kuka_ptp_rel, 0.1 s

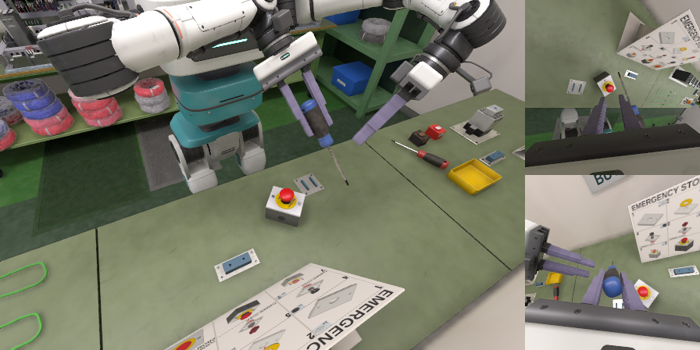R joints 104 12 -83 119 -117 92 130, 445 55 328, 67 20 -72, -23 -86 -45, 35. L joints 112 42 -108 80 -42 78 54, 502 141 300, -13 -54 -83, 42 -79 45, 30. Torso joints 379. Base. Camera 723 -274 638, -54 37 -76, 53 84 3

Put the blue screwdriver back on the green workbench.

R: PTP_REL {A1 -0.03, A2 -0.43, A3 -0.94, A4 0.94, A5 -2.32, A6 -0.01, A7 0.85}
R: GRIP(0.0)
L: PTP_REL {A1 -0.56, A2 -2.89, A3 0.23, A4 -3.98, A5 1.47, A6 2.48, A7 0.83}
